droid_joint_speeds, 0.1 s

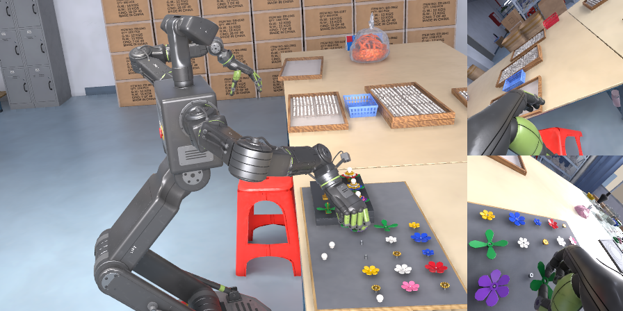R joints 101 82 -121 123 -137 83 -70, 387 -447 55, 0 0 -100, 49 -87 0, 4, tips 18 32 107, 19 59 110, 7 43 69, -10 41 61, -21 40 56. L joints 60 121 -49 124 104 -57 11, 313 455 254, 0 0 -100, -100 0 0, 96, tips 15 12 123, 21 -106 124, 4 -106 125, -13 -107 122, -28 -104 102. Torso joints 347. Base. Camera -154 -1725 815, 17 92 -35, 97 -21 -9

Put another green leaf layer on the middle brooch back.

[-0.10, -0.57, 0.20, 0.34, 0.24, 0.52, 0.63, 1.00, 0.000, 0.000, 0.000, 0.000, 0.000, 0.000, 0.000, 0.000, 0.000, 0.000, 0.000, 0.000, 0.000, 0.000, 0.000, 0.00, 0.00, 0.00, 0.00, 0.00, 0.00, 0.00, 0.00, 0.000, 0.000, 0.000, 0.000, 0.000, 0.000, 0.000, 0.000, 0.000, 0.000, 0.000, 0.000, 0.000, 0.000, 0.000, 0.000, 0.000, 0.000, 0.00]
